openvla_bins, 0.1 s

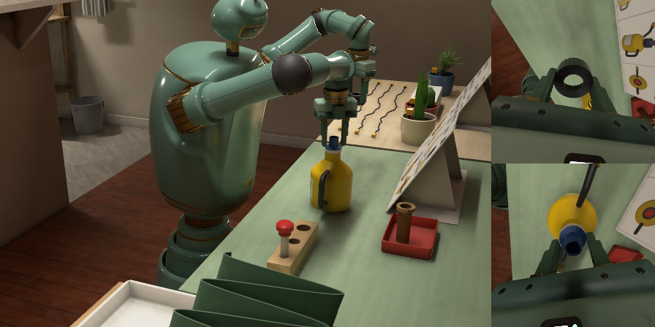R 247 -62 1665, 1 93 37, 99 -6 11, 44. L 348 -210 1880, 1 93 38, 56 31 -77, 54. Base. Camera 743, -1 -93 -36

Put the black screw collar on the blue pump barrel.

128 123 126 128 128 128 103 128 128 128 128 128 128 100 128 128 128
